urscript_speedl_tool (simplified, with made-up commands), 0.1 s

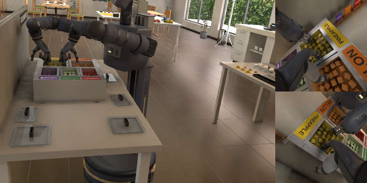R -556 460 1642, -36 93 -10, 90 38 24, 59, tips 15 9 125, 24 83 125, 7 83 125, -10 40 66, -21 39 60. L -372 461 1690, 32 94 9, 91 -34 25, 59, tips 15 -10 125, 23 -83 125, 6 -84 125, -10 -40 66, -21 -39 60. Base. Camera 576, 3 34 94, 100 -9 0

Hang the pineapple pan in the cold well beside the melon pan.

right: speedl(in_tool([0.000, 0.000, 0.000, 0.00, 0.00, 0.00]), a=5)
right: rq_move(139)
right: set_thumb([0.000, 0.000, 0.000])
right: set_index([0.000, 0.000, 0.000])
right: set_middle([0.000, 0.000, 0.000])
right: set_ring([0.000, 0.000, 0.000])
right: set_little([0.000, 0.000, 0.000])
left: speedl(in_tool([-0.002, 0.003, 0.003, 0.00, 0.00, 0.00]), a=5)
left: rq_move(139)
left: set_thumb([0.000, 0.000, 0.000])
left: set_index([0.000, -0.014, 0.002])
left: set_middle([0.004, -0.011, 0.001])
left: set_ring([0.000, 0.000, 0.000])
left: set_little([0.000, 0.000, 0.000])
set_base([0.000, 0.000, 0.00])
